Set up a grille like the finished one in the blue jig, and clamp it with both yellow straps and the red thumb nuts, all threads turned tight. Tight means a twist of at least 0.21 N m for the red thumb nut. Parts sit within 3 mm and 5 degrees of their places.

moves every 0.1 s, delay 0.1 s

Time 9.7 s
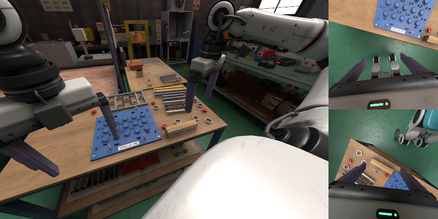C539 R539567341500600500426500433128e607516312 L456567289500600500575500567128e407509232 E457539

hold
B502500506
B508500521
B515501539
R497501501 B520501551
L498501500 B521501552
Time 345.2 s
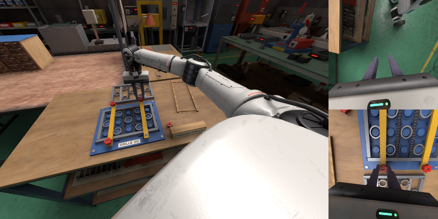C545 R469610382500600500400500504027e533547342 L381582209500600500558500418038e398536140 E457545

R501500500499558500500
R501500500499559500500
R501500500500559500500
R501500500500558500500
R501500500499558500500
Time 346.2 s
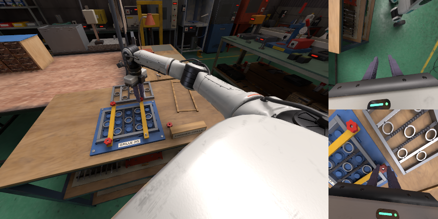C545 R469611382500600500560500580027e532550341 L381582209500600500558500418038e398536140 E457545

R501500499500558500500
R501500499500558501500
R501500499500558501500
R500500499500558500500
R500500499500558500500
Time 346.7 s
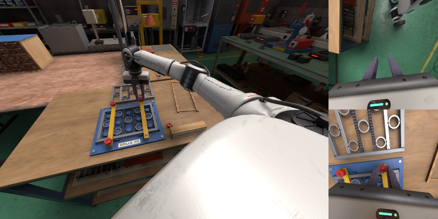C545 R469611382500600500599500484027e531551341 L381582209500600500558500418038e398536139 E457545

R500500499500559500500
R500500499500559500500e499506498
R500500500500558500500
R500500500500558500500
R500500500500558500500
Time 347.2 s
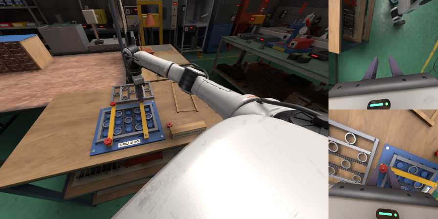C545 R469611382500600500532500405027e530554340 L381582209500600500558500418038e398536140 E457545

R500500500500554500511
R500500500500534500500
R500500500500513500500
hold
hold
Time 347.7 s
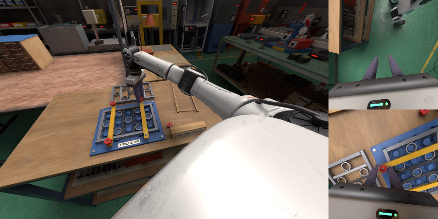C545 R469611382500600500469500405038e530555340 L381582209500600500558500418038e398536140 E457545

hold
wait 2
R500500500500475500500
R500500500500451500500
R500500500500443500500
R500499500500442500500
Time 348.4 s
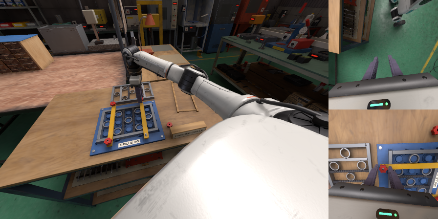C545 R469611382500600500515500401038e530554340 L381582209500600500558500418038e398536140 E457545

R500499500500442501500
R500500500500442501500
R500500500500442500500
R500500500501442500500
R500500500500441500500
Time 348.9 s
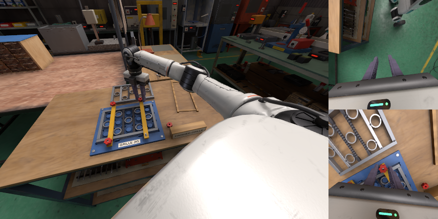C545 R469611382500600500597500478038e532552341 L381582209500600500558500418038e398536140 E457545

R500500500500441500500
R499500500500442500500
R500500500500442500500
R500500500500442500500
R500500500500442500500e499501500
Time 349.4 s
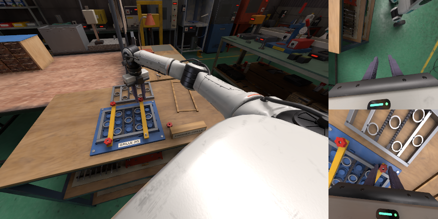C545 R469611382500600500572500569038e532550341 L381582209500600500558500418038e398536140 E457545

R500500500500442500500
R500500500500442500500
R500499500500442500500
R500500500500442500500
R500500500499442500500
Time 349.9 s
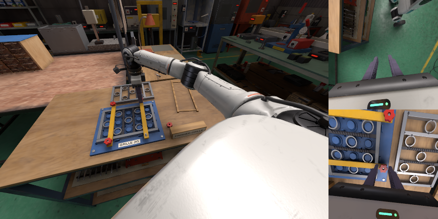C545 R469611382500600500472500596038e532549341 L381582209500600500558500418038e398536140 E457545

R501500500500442500500
R500500500500442500500
R500500500500442500500
R500500500500441500500
R500500500500445500462
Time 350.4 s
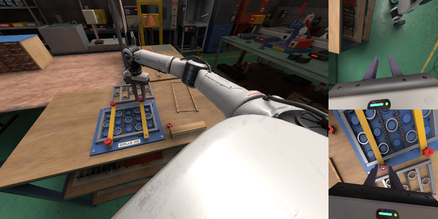C545 R469611382500600500400500509038e532548342 L381582209500600500558500418038e398536140 E457545

R500500500500466500500
R500500500500488500500
hold
hold
hold
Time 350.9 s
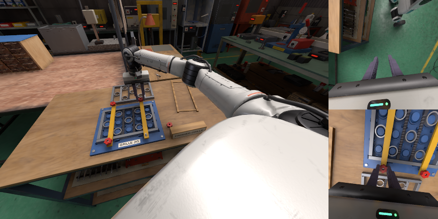C545 R469611382500600500402500478027e533547342 L381582209500600500558500418038e398536139 E457545

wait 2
R500500500500524499500
R500500500500549499500
R501500500500558500500
R501500500500558500500
R501500500500558500500
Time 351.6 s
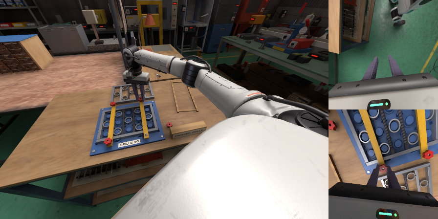C545 R469611382500600500406500535027e532548342 L381582209500600500558500418038e398536140 E457545

R501500500500558500500
R501500500499559500500
R501500500499559500500
R501500500499558500500
R501500500499558500500e498505499
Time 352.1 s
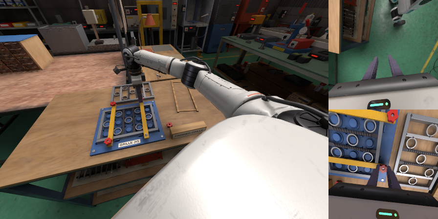C545 R469611382500600500488500599027e532549341 L381582209500600500558500418038e398536140 E457545

R501500500500559500500
R501500499500559500500
R501500499500558500500
R501500499500558501500
R501500499500558501500
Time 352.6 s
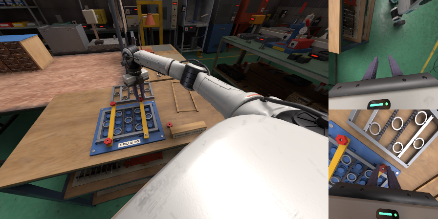C545 R469611382500600500582500557027e531551341 L381582209500600500558500418038e398536139 E457545

R501500499500558500500
R500500499500559500500
R500500499500559500500
R500500499500558501500
R500500499500558501500
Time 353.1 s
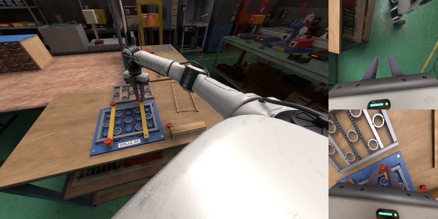C545 R469611382500600500588500453027e531552340 L381582209500600500558500418038e398536139 E457545

R500500499500558500500e499508497
R500500500500558500500
R500500500500558500500
R500500500500555500511
R500500500500535500500
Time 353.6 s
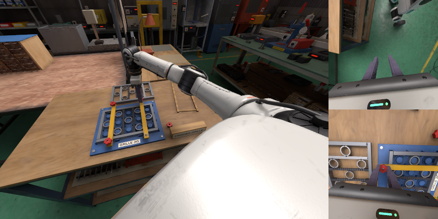C545 R469611382500600500489500401027e530555340 L381582209500600500558500418038e398536140 E457545

hold
hold
hold
hold
R500495500500500500508
R501489499
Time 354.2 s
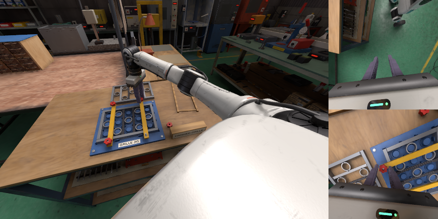C545 R469611382500600500469500405038e529556339 L381582209500600500558500418038e398536140 E457545

R504481496
R510477490500497500500
R519483482500484500500
R526493476500469500500
R525498477500460500500
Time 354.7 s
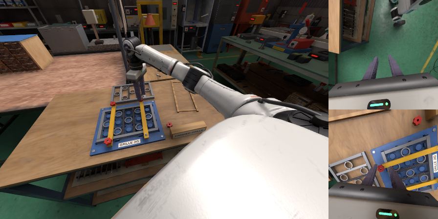C545 R475602377500600501485501401046e541556342 L381582209500600500558500418038e398536140 E457545

R521499480499456500500e532495504
R518501482499455499500e531486504
R518501483499456499500e526487503
R518501483499456500500e525496500
R518500483499455500500
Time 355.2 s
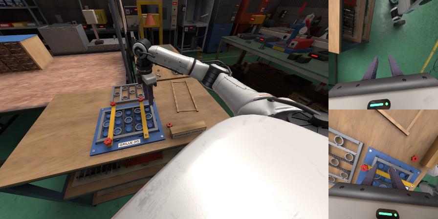C545 R485602367500600501555501416046e554552343 L381582209500600500558500418038e398536140 E457545

R518500483500455500500
R518500483500456499500
R518500483499456499500
R517500483499456500500
R517500483499455500500
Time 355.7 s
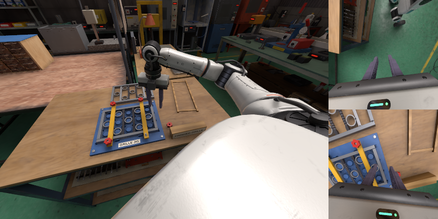C545 R494602357500600501599500485046e566551342 L381582209500600500558500418038e398536140 E457545

R518500483500455500500
R518500483500456500500
R519501483500457499500
R522504480499459499500
R523508477499464500500
